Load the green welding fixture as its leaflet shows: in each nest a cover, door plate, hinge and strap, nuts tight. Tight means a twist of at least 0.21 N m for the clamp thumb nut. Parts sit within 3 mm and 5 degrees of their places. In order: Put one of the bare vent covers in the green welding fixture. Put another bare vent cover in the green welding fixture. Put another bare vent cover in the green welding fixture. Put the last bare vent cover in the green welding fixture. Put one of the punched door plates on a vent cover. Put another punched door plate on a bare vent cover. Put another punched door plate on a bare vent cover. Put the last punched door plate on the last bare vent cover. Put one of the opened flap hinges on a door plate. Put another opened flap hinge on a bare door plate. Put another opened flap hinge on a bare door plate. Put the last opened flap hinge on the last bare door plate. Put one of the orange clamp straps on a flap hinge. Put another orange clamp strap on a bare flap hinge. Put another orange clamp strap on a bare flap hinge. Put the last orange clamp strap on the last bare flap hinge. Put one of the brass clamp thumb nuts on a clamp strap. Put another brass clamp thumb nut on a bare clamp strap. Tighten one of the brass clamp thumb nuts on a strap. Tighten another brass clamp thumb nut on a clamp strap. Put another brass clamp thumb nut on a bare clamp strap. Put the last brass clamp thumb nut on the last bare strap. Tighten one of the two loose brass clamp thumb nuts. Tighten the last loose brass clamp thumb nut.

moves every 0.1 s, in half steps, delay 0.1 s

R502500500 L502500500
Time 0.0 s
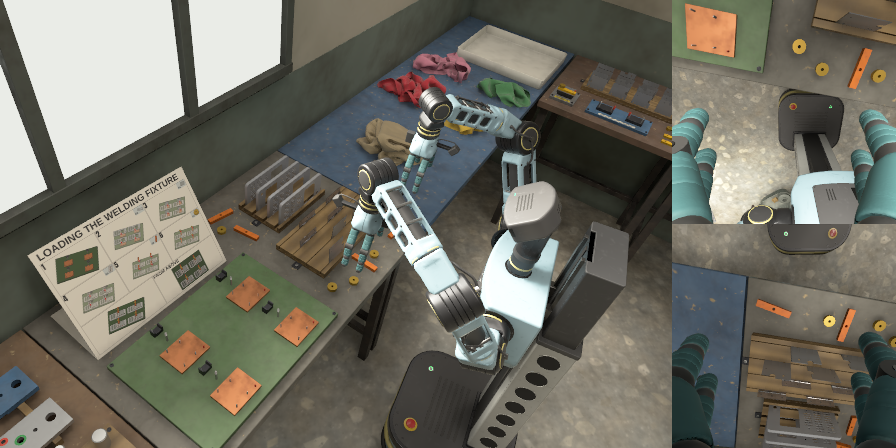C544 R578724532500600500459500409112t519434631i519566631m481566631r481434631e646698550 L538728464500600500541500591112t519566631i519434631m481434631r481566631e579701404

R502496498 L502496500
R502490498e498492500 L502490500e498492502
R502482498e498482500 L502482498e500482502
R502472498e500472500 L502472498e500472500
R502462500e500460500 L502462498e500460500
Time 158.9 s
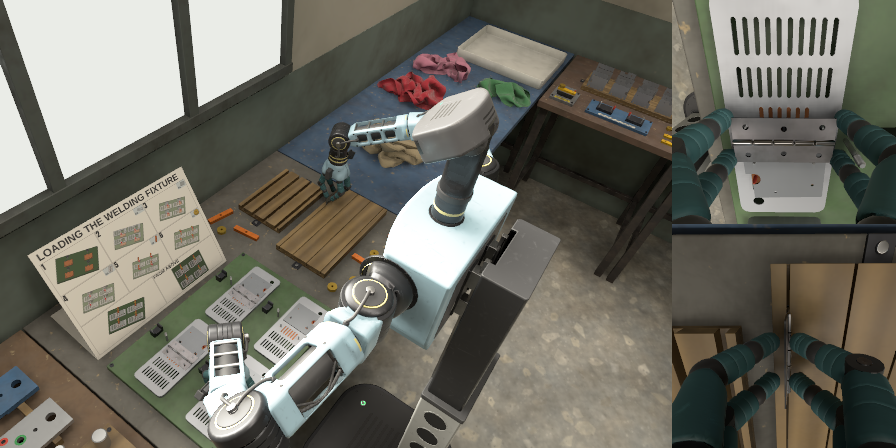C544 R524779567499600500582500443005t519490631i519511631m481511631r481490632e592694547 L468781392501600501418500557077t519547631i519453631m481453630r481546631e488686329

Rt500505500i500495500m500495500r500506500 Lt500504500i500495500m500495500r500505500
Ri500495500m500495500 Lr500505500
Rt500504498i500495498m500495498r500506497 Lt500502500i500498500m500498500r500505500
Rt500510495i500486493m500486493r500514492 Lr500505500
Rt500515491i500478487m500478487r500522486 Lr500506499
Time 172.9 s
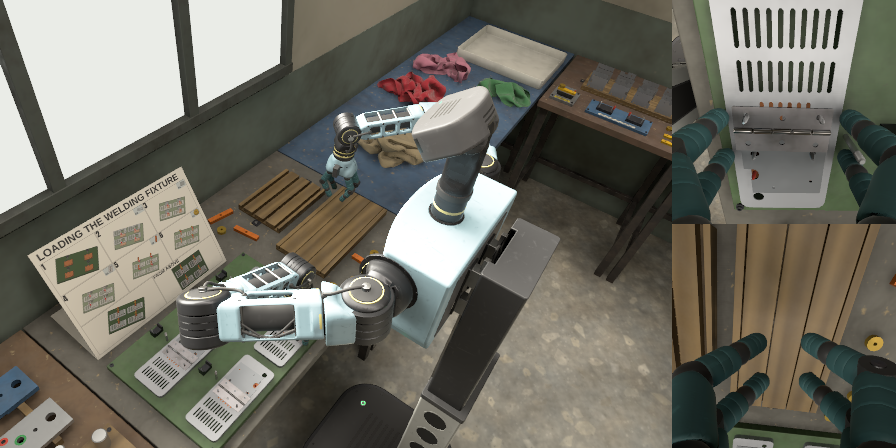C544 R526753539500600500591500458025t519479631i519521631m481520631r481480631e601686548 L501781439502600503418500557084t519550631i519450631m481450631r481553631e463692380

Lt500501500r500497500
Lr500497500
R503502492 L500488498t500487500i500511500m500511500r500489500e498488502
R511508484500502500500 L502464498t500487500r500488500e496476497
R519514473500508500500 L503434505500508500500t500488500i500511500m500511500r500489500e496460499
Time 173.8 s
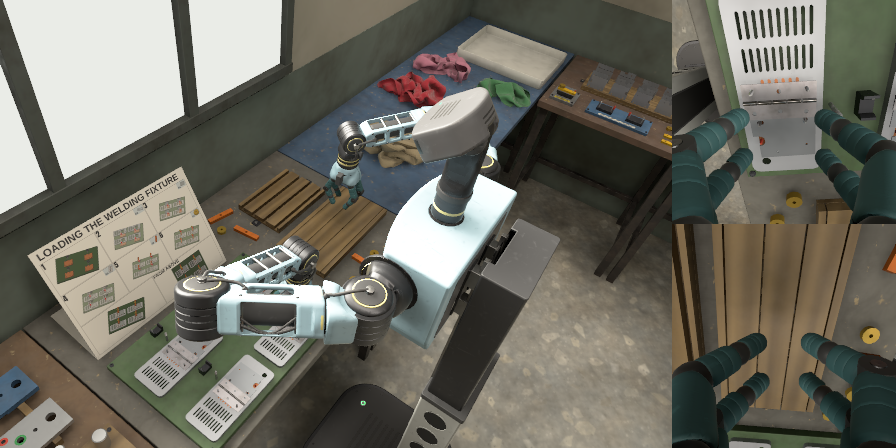C544 R530756533500600500588500452025t519479631i519521631m481520631r481480631e603687548 L502767442502600503426500567046t519529631i519467631m481467632r481533631e462685381

R549540425500536500500 L532482587498612502500t500495500i500513500m500512500r500488500
R549540425500536500500 L532494587500618502500t500495500i500506500m500506500r500494500
R549540425500534500500 L532502585500618502500i500505500m500505500r500494500e520496601
R544536430498528500500 L533506583502618502500t500493498i500509497m500509497r500491497e524498595
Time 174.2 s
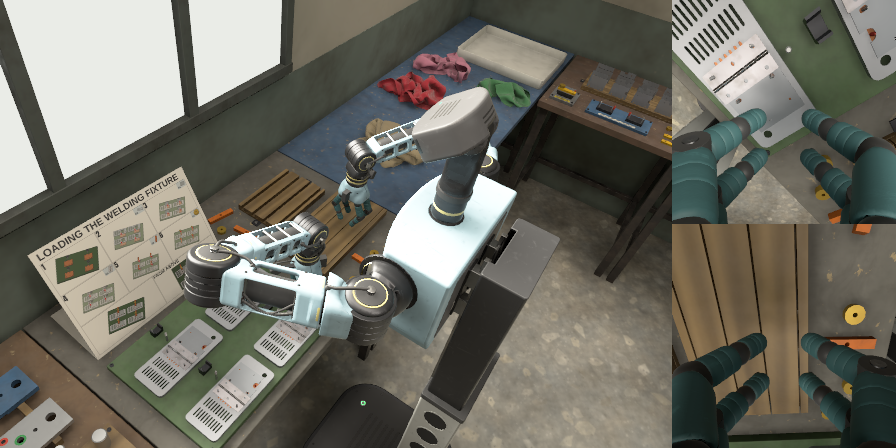C544 R537763521500600501576500435025t519479631i519521631m481520631r481480631e606689547 L507764457501600499482501598024t519520631i519479632m481479632r481521631e464682400

R539530440498522500500 L532510585502620502500t500499499i500502499m500502499r500498499e531500594
R528522454498514500500 L532512589504614501500t500501500
R517512470 L533516591504604501500t500502501i500498501m500498501r500502501
L528514576504580501500
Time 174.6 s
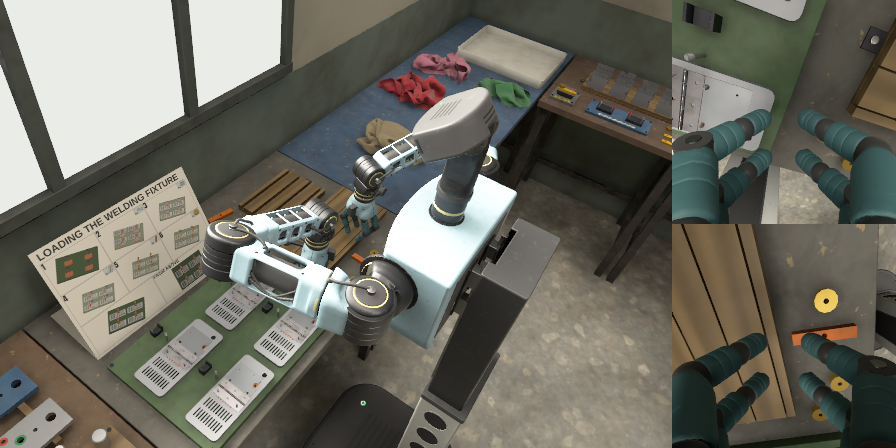C544 R542767514500600500570500428025t519479631i519521631m481520631r481480631e607690547 L511766469500600499535501594020t519518630i519482630m481482630r481518630e468682411

R503502492 L520510550504550501500
hold
L503502507502510500500
hold
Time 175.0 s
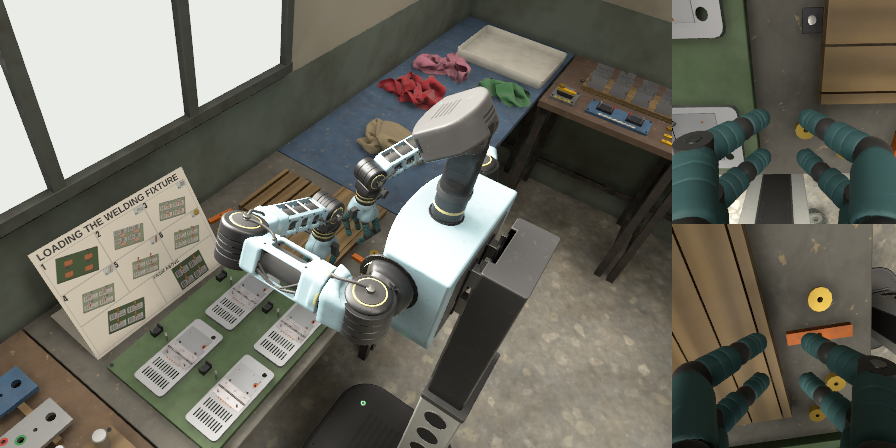C544 R542768513500600500569500428025t519479631i519521631m481520631r481480631e607691547 L514767477500600500560500580021t519519631i519481631m481481631r481519631e473684419

L500500498
hold
hold
B499497500
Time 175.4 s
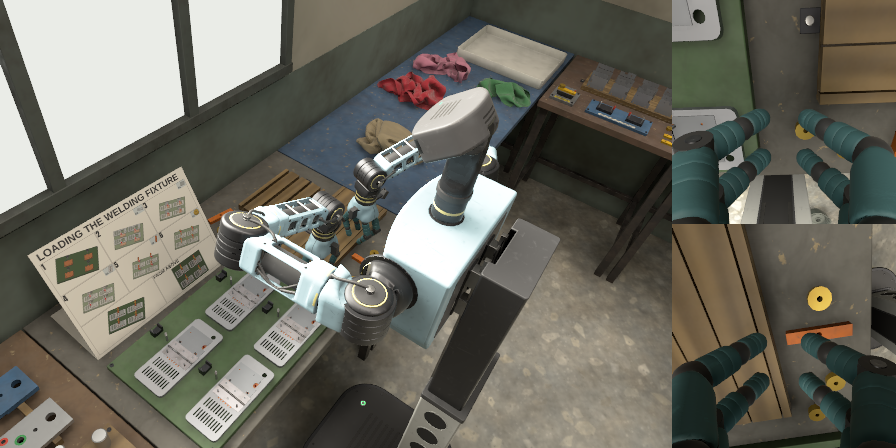C544 R542768513500600500569500428025t519479631i519521631m481520631r481480631e607691547 L514768477500600500561500580021t519519631i519481631m481481631r481519631e473684419

B496488500
B492474500
B488461501
B485452501
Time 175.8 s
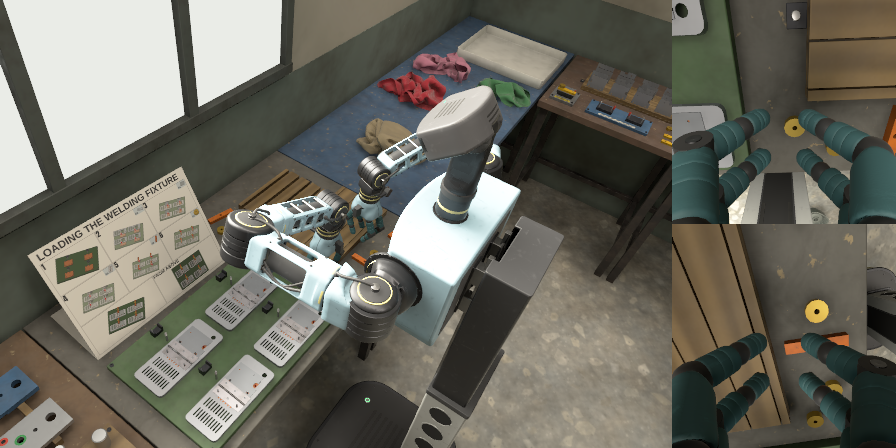C544 R547767516501600500569500428025t519479631i519521631m481520631r481480631e611691550 L519768480501600501560499580021t519519631i519481631m481481631r481519631e477684423

B482446500
B482444500
B483447501
B485454501
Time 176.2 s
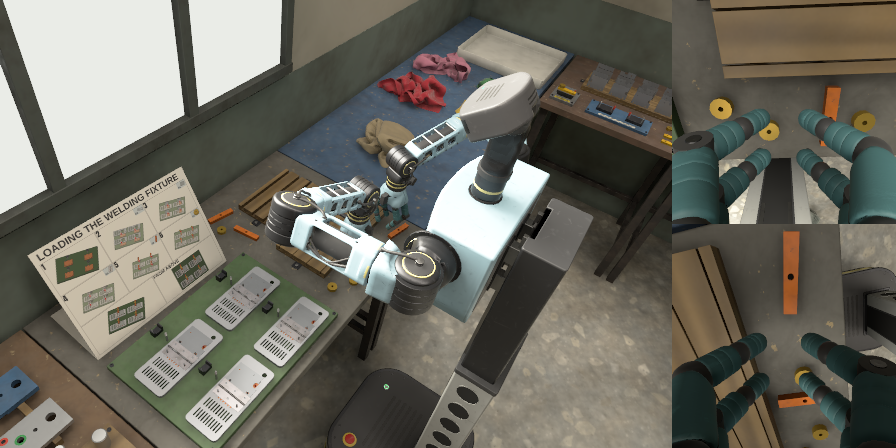C544 R567768532500600500570500428025t519479631i519521631m481520631r481480631e629691564 L539767496500600500560500580021t519519631i519481631m481481631r481519631e495684436

B488464500
B493476500
B497489500
hold
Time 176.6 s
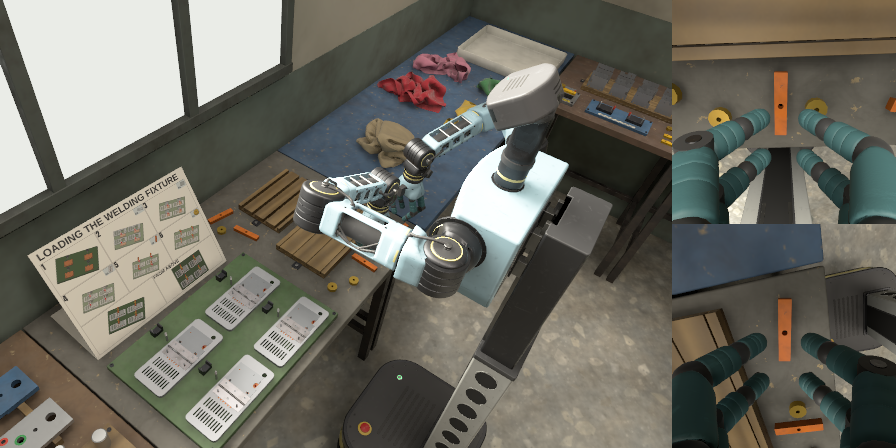C544 R578768540500600500570500428025t519479631i519521631m481520631r481480631e641691574 L550767505500600500560500580021t519519631i519481631m481481631r481519631e508684446

hold
L501498496
hold
hold
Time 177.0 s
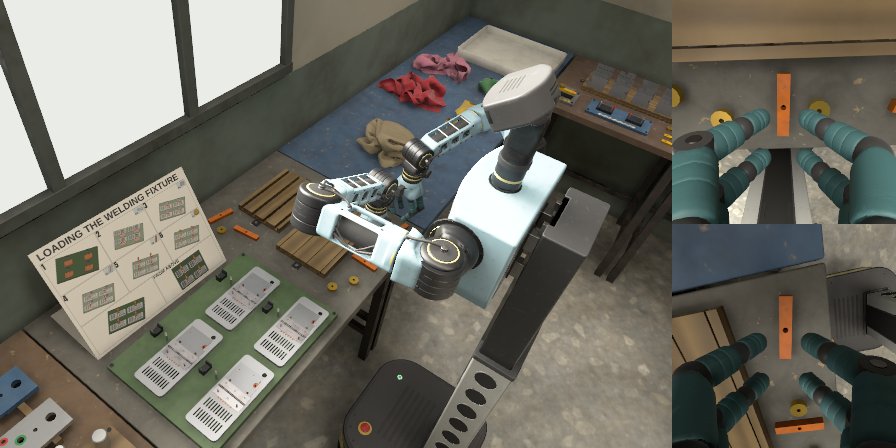C544 R577767540500600500570500428025t519479631i519521631m481520631r481480631e642691575 L549768504500600500560500580021t519519631i519481631m481481631r481519631e508684446

hold
hold
R499498496
hold
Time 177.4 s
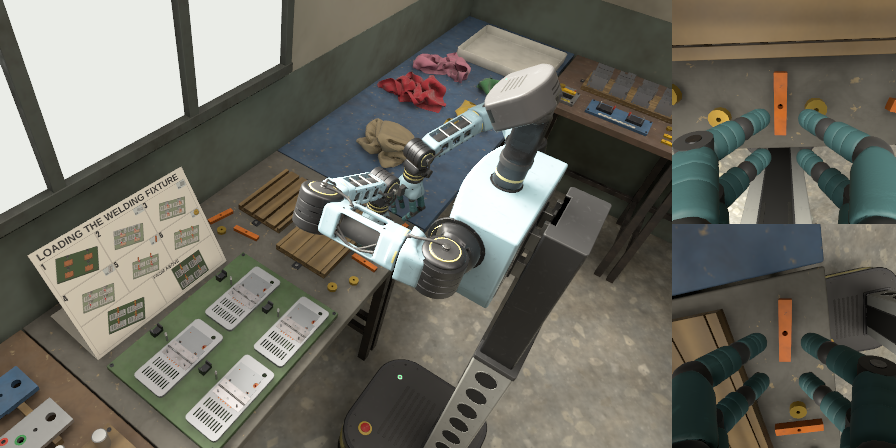C544 R578768540500600500570500428025t519479631i519521631m481520631r481480631e642691574 L550767504500600500560500580021t519519631i519481631m481481631r481519631e508684447

hold
hold
R501530496 L499530496
R501560492500502500500 L497560493
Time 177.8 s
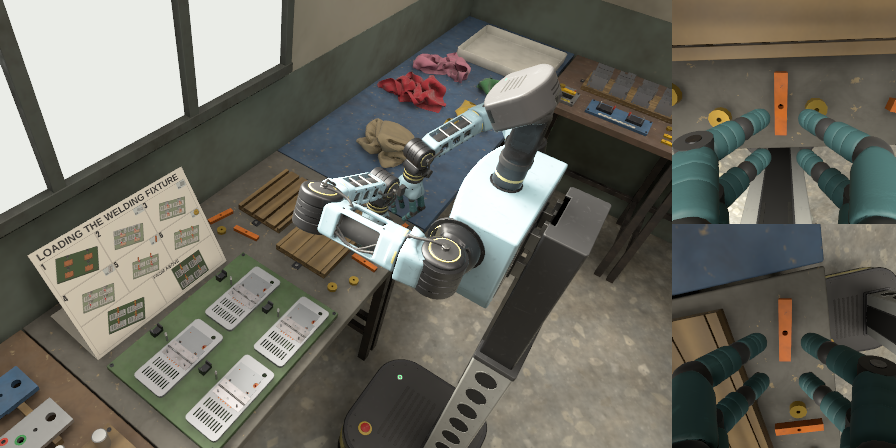C544 R578768540500600500570500428025t519479631i519521631m481520631r481480631e642691574 L550767504500600500560500580021t519519631i519481631m481481631r481519631e508684447

R501584492 L497586491
R501592494 L499592494
R501582496 L501582496
R503564496 L501566496
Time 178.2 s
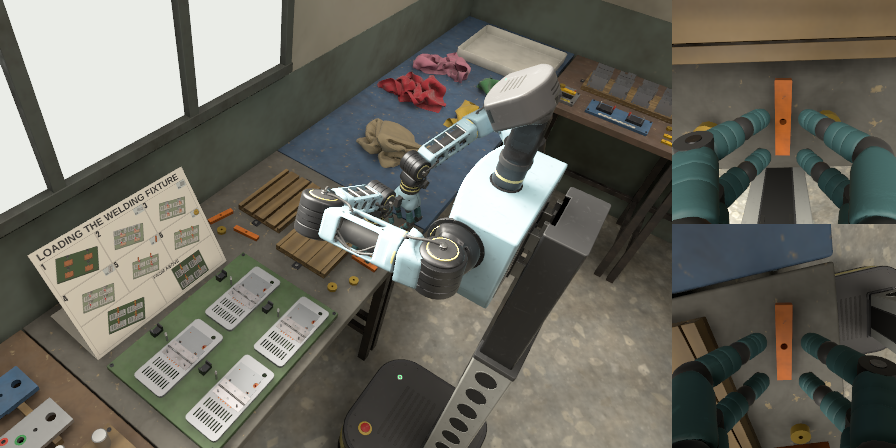C544 R578780539501600500569499428025t519479631i519521631m481520631r481480631e639695574 L549780504500600499560500580021t519519631i519482631m481481631r481519631e509690448

R503540496 L501542496
hold
R501508496
hold
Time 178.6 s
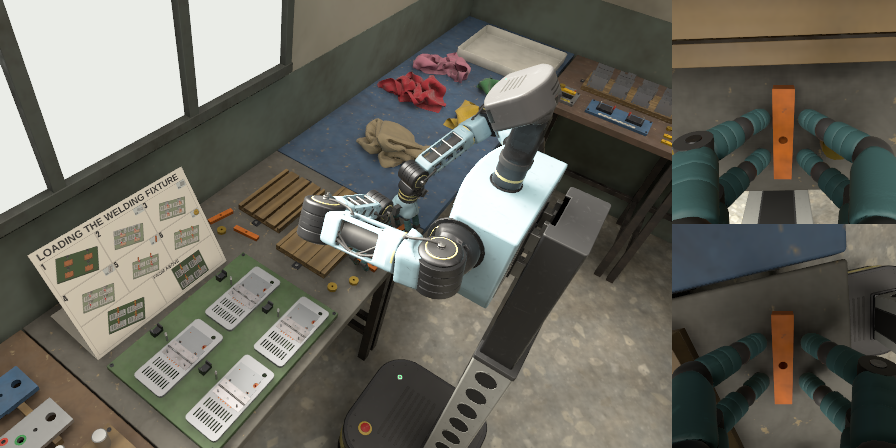C544 R578786539500600500569499428025t519479631i519521631m481520631r481480631e637698574 L549787504500600500560500580021t519519631i519482631m481481631r481519631e511695449

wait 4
Rr500499500
hold
L501500496
hold
Rr500499500
hold
Li500499500
Rt500504500i500495500m500495500r500504500 Lt500496500i500505500m500505500r500495500
L500500498
Rt500504500m500495500r500505500 Lt500495500m500505500
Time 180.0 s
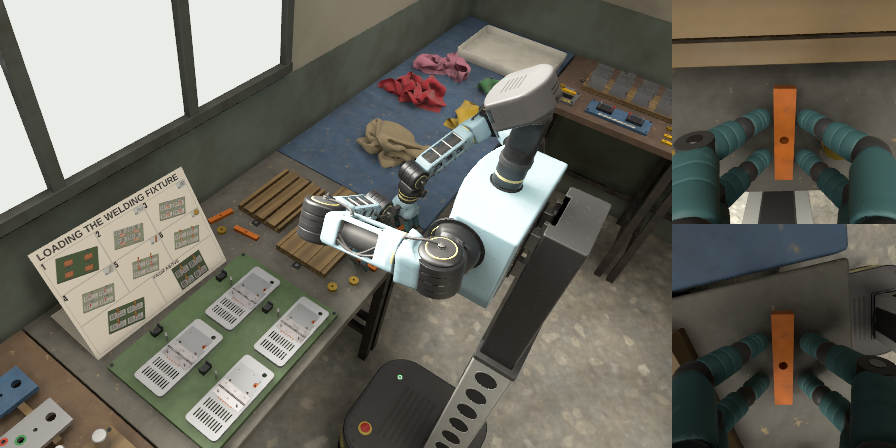C544 R578787539500600500569500428021t519481631i519519631m481518631r481481631e637698574 L549787503500600500560500580017t519517631i519483631m481483631r481517631e511695448

Rt500504500i500495500m500495500r500505500 Lt500495500i500505500m500505500r500495500
Rt500504500m500495500r500505500 Lt500498499i500504498m500504498r500496498
Rt500504500i500495500m500498500r500505500 Lt500495498i500511496m500510496r500490496
Rt500502500i500497499m500496499r500504499 Lt500491496i500516493m500516493r500485493
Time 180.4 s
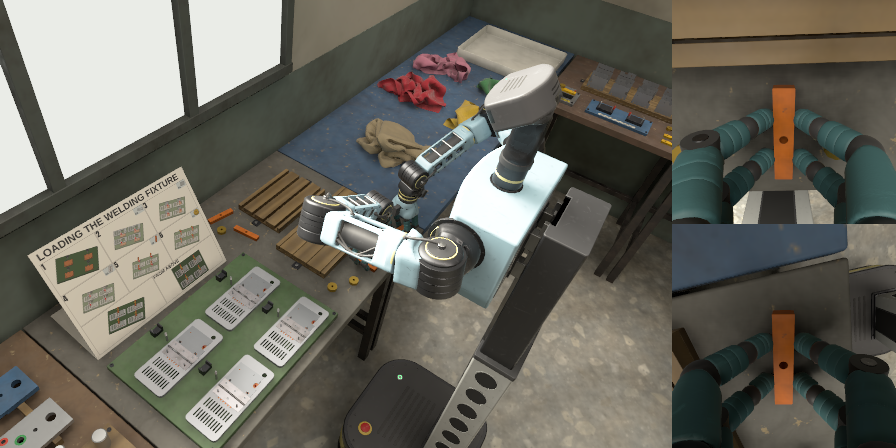C544 R578787539500600500569500428014t519485631i519515631m481514632r481485631e637698574 L549787503500600500560500580013t519514631i519485631m481485631r481514631e511695448

R501500496t500505498i500491496m500490496r500510496 Lt500490496i500516493m500516493r500484493
Rt500509496i500485493m500484493r500515493
Rt500510495i500484492m500483492r500516492 Lt500491496
Ri500485493r500515493
hold
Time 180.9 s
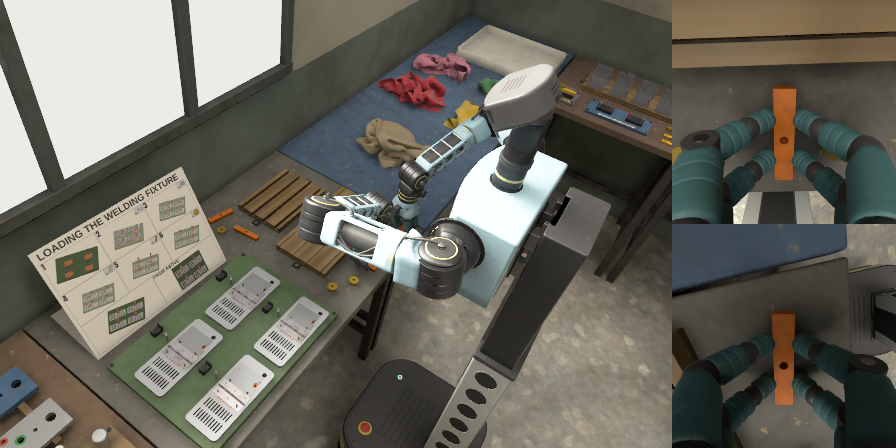C544 R578787539500600500569500428011t519486630i519513630m481513631r481486631e637698574 L549787503500600500560500580011t519514630i519487631m481487631r481514631e511695448

hold
R498474498502498500500t500509497 L501476496
R495450493502492500500 L497452491
R481426470502464500500e481474507 L485426471
R465418441500434500500 L469416442
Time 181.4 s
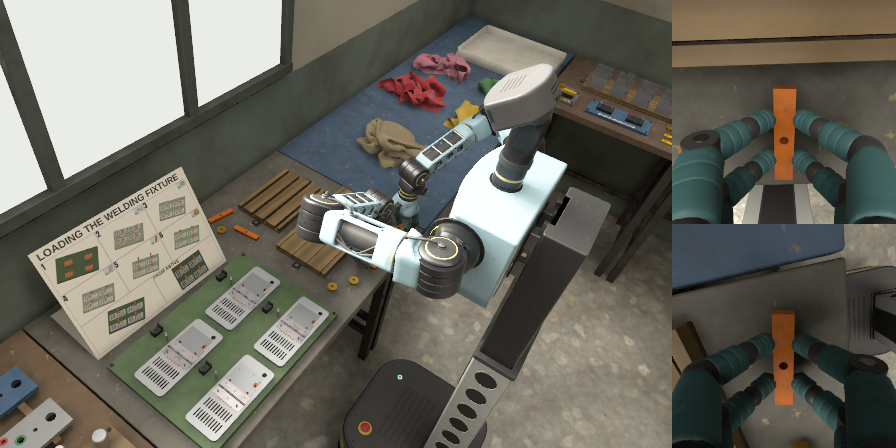C544 R577783539500600500570500429011t519486630i519513630m481513631r481486631e638698574 L549783503500600500560500580011t519514630i519487631m481487631r481514631e510693448

R449426418500406500500 L448422410500498500500
R441442407500390500500 L434436387
R439460405500382500500 L426452372498496500500e454448364
R441470405500380500500 L423466365498496500500e465456356
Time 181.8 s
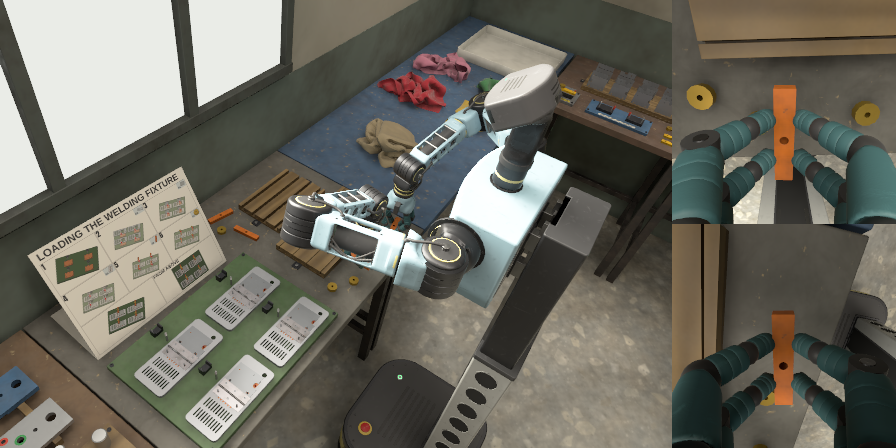C544 R568772526500600500597500477011t519486630i519513630m481513631r481486631e624695574 L539771488500600501559499580011t519514630i519487631m481487631r481514631e501683431

R443478407500380500500 L422476363e477462346
R441480405500378500500 L422482361498496500500
R438484400500378500500 L424488361
R434486396500380500500e380492439 L426492364498496500500e522508323
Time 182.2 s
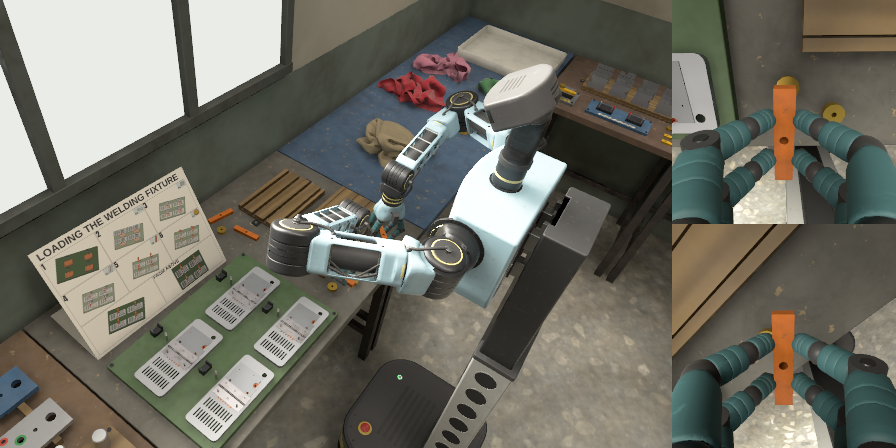C544 R560769514500600500595500532011t519486630i519513630m481513631r481486631e610695570 L528768471500600501558499581011t519514630i519487631m481487631r481514631e498678413

R436488396500394500500e390494433 L434496375e539528330
R441490405498414500500e406496433 L443498391e543532353
R459494432498442502500e437498451 L462500423
R478496462 L479500456
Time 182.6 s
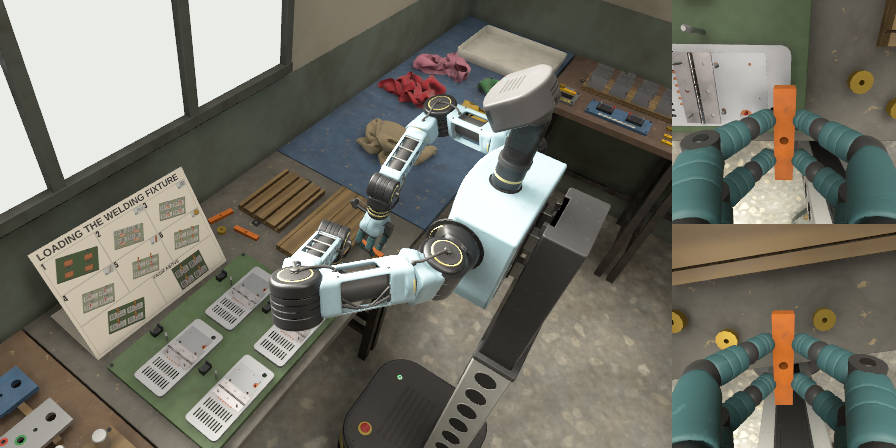C544 R550767499501600501564499577011t519486630i519513630m481513631r481486631e592694561 L517767452500600501557499582011t519514630i519487631m481487631r481514631e502681386

hold
hold
hold
hold
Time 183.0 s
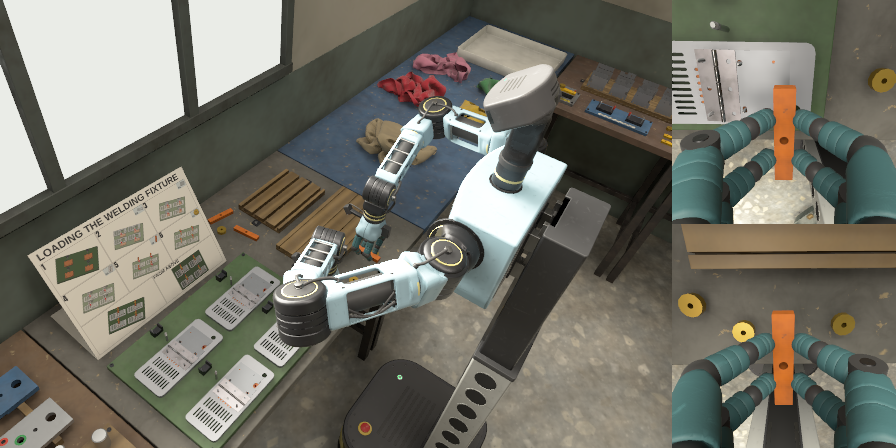C544 R547767496501600500557500582011t519486630i519513630m481513631r481486631e588694558 L516767449500600500557500582011t519514630i519487631m481487631r481514631e504682380

hold
hold
hold
R506500503 L504496503
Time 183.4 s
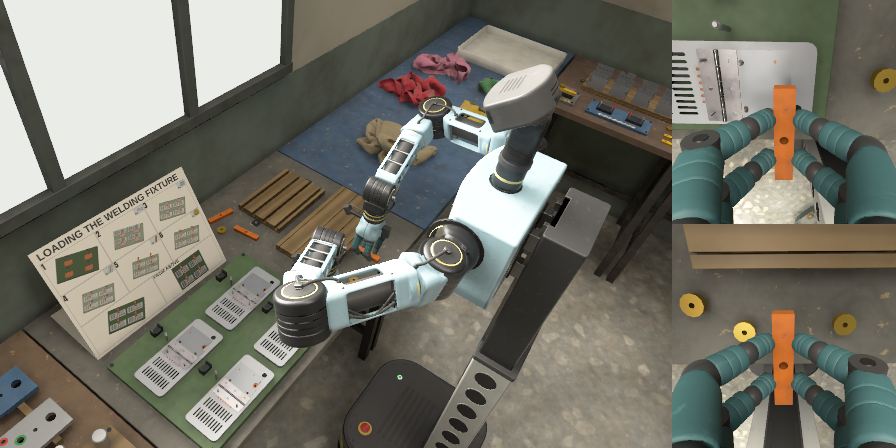C544 R547767495500600500557500582011t519486630i519513630m481513631r481486631e588694558 L516767449500600500557500582011t519514630i519487631m481487631r481514631e504682380

hold
hold
hold
hold
B501502500
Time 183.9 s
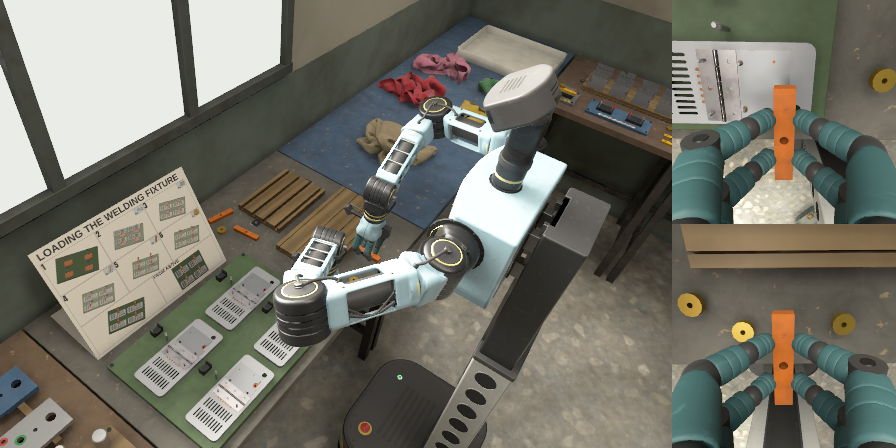C544 R548767496500600500557500582011t519486630i519513630m481513631r481486631e588694558 L516767449500600500557500582011t519514630i519487631m481487631r481514631e504682380

B503510500
B506521500
B509532500
B512541500
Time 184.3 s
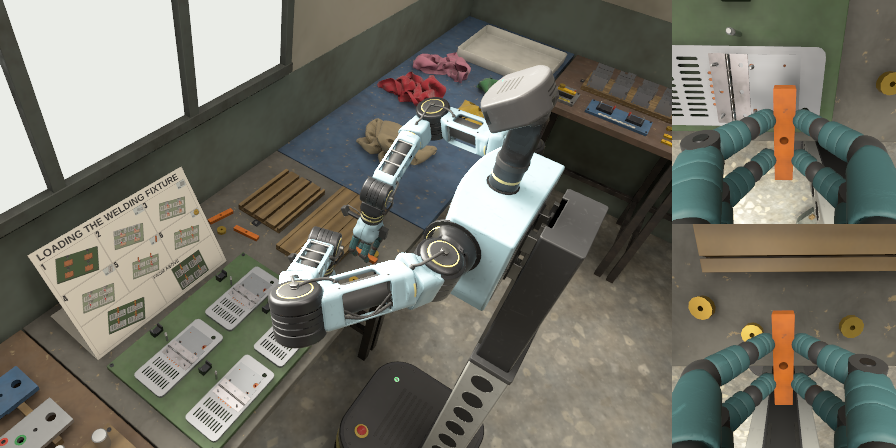C544 R542767492500600499557501582011t519486630i519513630m481513631r481486631e582694553 L510767445500600500557501582011t519514630i519487631m481487631r481514631e498682375

B515549500
B517555500
B518560500
B518562500
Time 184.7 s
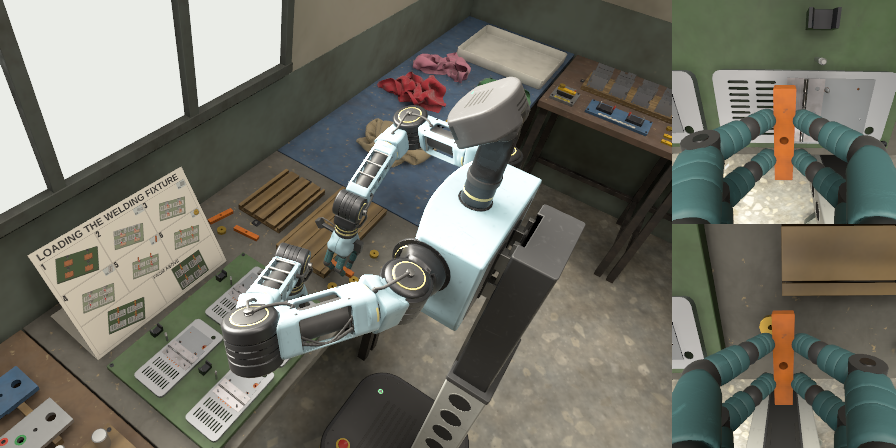C544 R526767479500600500557500582011t519486630i519513630m481513631r481486631e569694542 L494767432500600500557500582011t519514630i519487631m481487631r481514631e485682365

B518562500
B518561500
B517557500
R504498503 B515551499
